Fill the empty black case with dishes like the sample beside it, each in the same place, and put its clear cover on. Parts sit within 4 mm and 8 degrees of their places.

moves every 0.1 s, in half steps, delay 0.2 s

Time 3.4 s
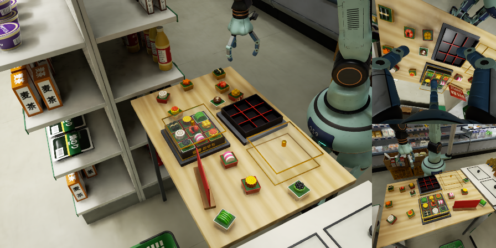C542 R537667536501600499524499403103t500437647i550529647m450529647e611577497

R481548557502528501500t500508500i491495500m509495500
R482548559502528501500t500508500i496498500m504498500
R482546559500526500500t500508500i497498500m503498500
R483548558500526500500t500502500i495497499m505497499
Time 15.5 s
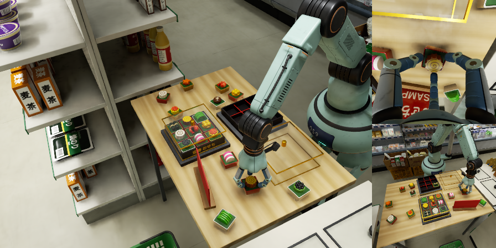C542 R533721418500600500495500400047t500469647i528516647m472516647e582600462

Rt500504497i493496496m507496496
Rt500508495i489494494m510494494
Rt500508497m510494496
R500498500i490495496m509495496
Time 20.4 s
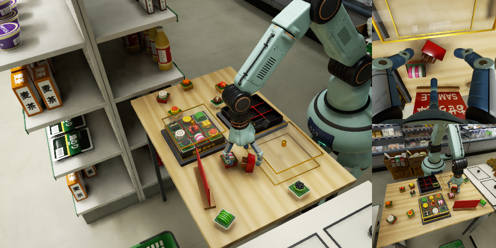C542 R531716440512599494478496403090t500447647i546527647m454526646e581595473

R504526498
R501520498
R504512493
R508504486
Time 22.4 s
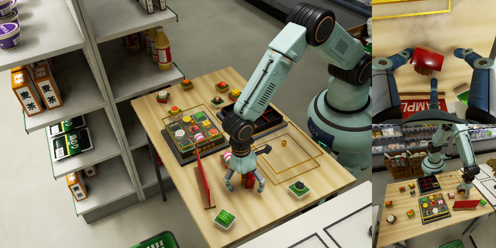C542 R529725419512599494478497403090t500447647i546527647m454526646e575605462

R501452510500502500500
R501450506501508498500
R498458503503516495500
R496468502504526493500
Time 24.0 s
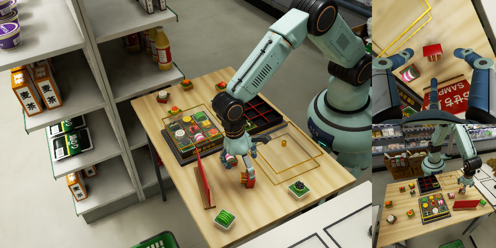C542 R528709424521598494432510427090t500447647i546527647m454526646e577600467

R504510500500496500500t500507500i492495500m509495500
R510520499502492501500t500502500i497498500m503498500
R511528497502490501500t500499500i502501500m498501500
R511538497500488500500
R512544500500488500500
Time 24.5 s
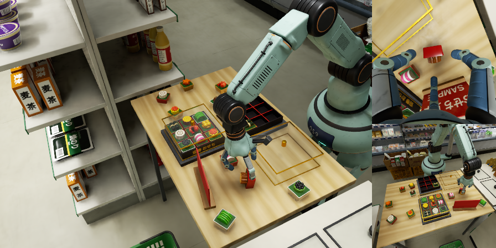C542 R529710424521598495434510426079t500451647i541524647m459524646e577601466

R510540499502488501500
R508534498502488501500
R506522499500492500500
R503516499500496500500
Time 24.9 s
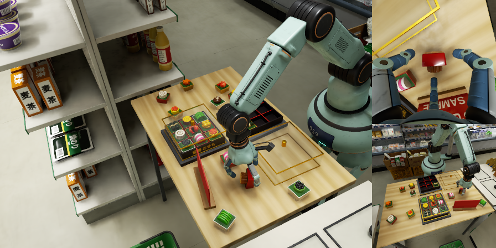C542 R531719424521598498441511420085t500449647i544525647m456525646e575604464

R500508500499498502500
hold
hold
Rt500506500i495497500m505497500
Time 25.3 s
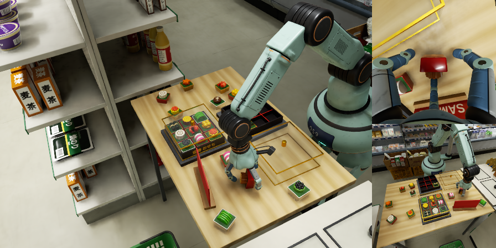C542 R532723424521598499445511417085t500449647i544525647m456525646e574605463

Rt500512500i490494500m511494500
R502502501t500512500i490494500
Rt500512500i490494500m510494500
R500500500t500512500i489494500m510494500
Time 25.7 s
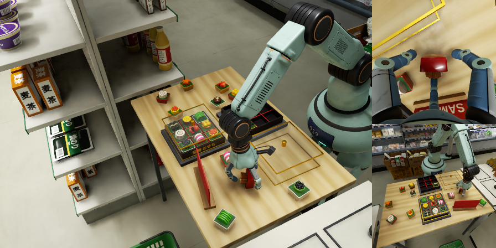C542 R532723424521598498445510417075t500455647i540523647m460523646e574605463

Rt500502500i497498500m503498500
Rt500504498i494496498m506496498
Rt500508497i489494496m510494496
Rt500509497i489494496
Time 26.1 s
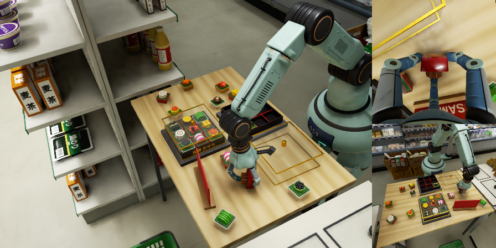C542 R532723424521598498445510417054t500466647i531518647m469518647e574605463

Rm510495497
hold
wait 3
R500498500
R500494500
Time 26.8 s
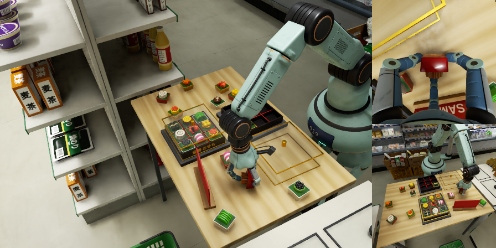C542 R532723424521598498445510417052t500466646i530518646m470517646e574605463

R500494500
R498492499i491493497
R497490501
R497488501
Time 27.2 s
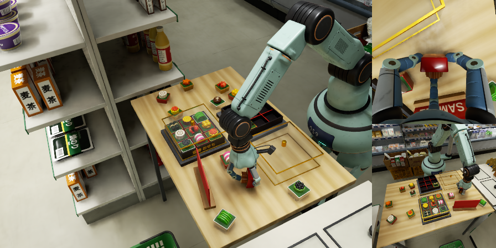C542 R532722424520598498445510417052t500466646i530518646m470517646e575605463

R497484501
R496482500
R493484500503500502500
R488486500505502508500
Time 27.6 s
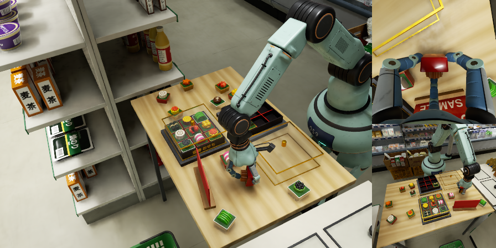C542 R532719424520598498445510417052t500466646i530517646m470517646e575604464

R485490498507508516500
R480494497511512524500
R479498496514514530500
R477500495515516536500
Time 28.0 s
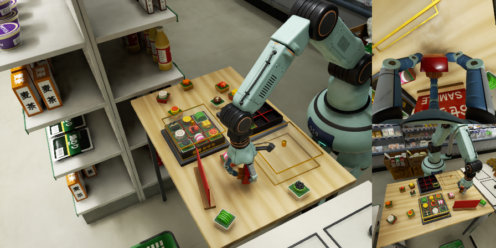C542 R529717424515599501442509419052t500466646i530517646m471517646e577602464

R477502495515516540500
R480504494512516541500
R484506495512516541500
R486508496512518541500
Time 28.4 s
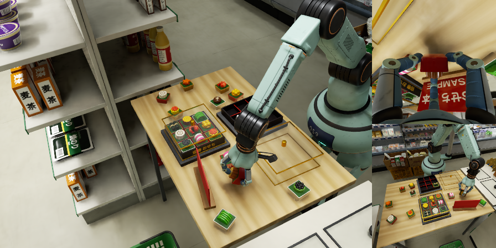C542 R523717423490599512432502427052t500466646i530517646m471517646e581600461

R489508495510516541500
R490508496508516543500
R495508497506514539500
R497508498505512534500
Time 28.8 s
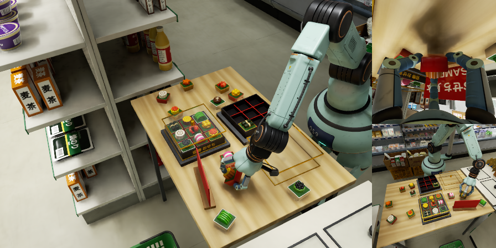C542 R519719423460589523425483436052t500466646i530517646m471517646e584601456

R498506499503508525500
R499504497502504515500
R500510500
R500514500501500503500
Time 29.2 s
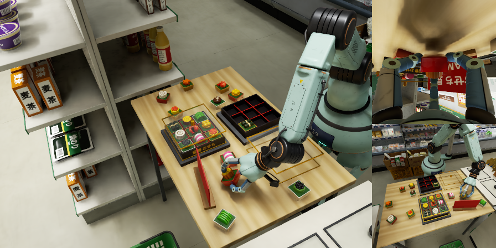C542 R518720422444577530426469440052t500466646i530517646m471517646e586604451

R500516500
R500512500
R500508500
R500504500
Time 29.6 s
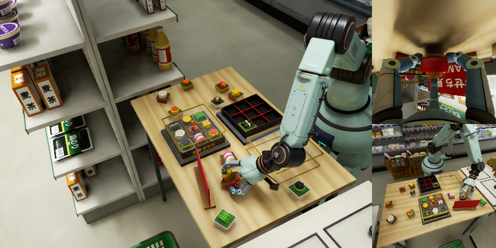C542 R518722422442576530426468441052t500466646i530517646m471517646e585606449

R500502500i491493497m509494497
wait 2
Rt500506499i493495498m506495498
R500498500t500502500i497498500m502499500
Rt500499500i501501500m499501500
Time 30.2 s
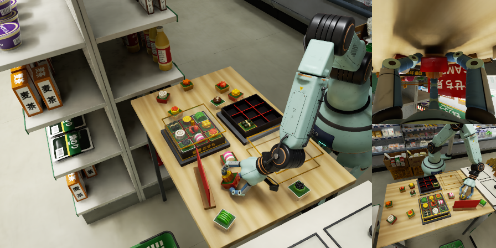C542 R518724422442576530426468440052t500466646i530517646m471517646e585607448

R500496500t500497500i503502500m497502500
Rt500495500i504502500m496503500
R500498500t500484500i513508500m487508501
R500498500t500486500i511507500m488507500
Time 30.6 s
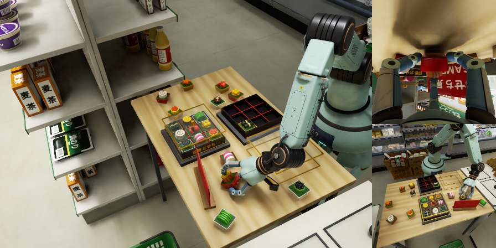C542 R518723422442576530426468440056t500464646i532518647m469517646e585607448

Rt500491500m491505500
R500498500
R500496500
hold
